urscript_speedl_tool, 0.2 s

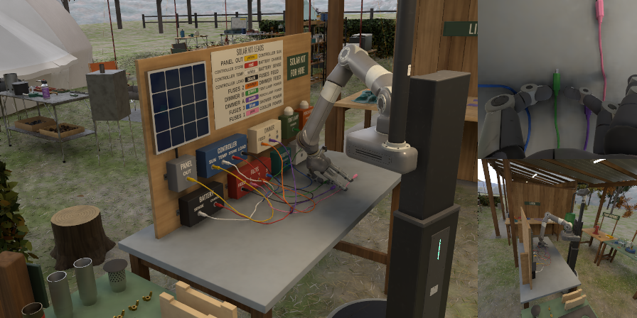R 383 844 1999, 35 90 26, 74 -10 -66, 19, tips 0 -22 157, 30 125 157, 0 21 160, -30 125 156. Base. Camera 851, -1 33 94, 100 4 0

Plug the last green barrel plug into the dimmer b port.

speedl(in_tool([-0.002, 0.001, 0.002, 0.00, 0.00, 0.00]), a=5)
rq_move(234)
set_thumb([0.000, 0.023, 0.001])
set_index([0.000, 0.000, 0.000])
set_middle([0.000, -0.025, 0.000])
set_ring([0.000, 0.000, 0.000])
set_base([0.000, 0.000, 0.00])
